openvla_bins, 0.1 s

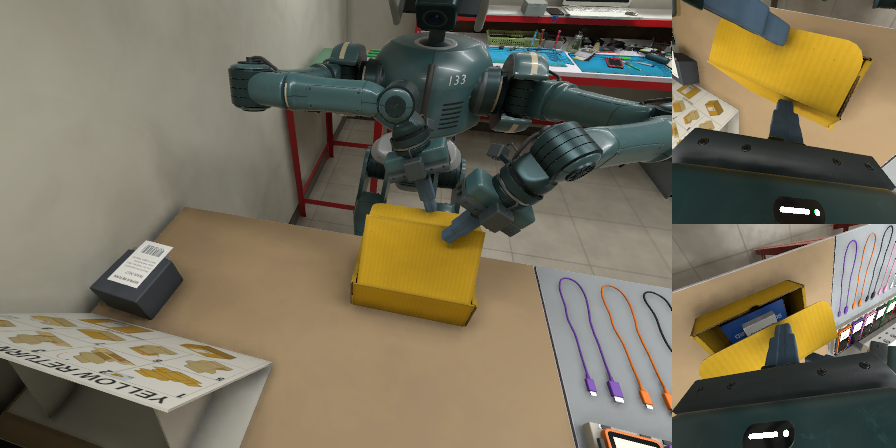R 187 -38 622, 39 82 43, 87 -16 -47, 0. L 203 18 556, -46 54 71, 86 48 19, 0. Base. Camera 606, -2 -71 -71

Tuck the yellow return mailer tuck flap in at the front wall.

128 135 133 128 128 128 0 129 128 132 128 128 128 0 128 128 128
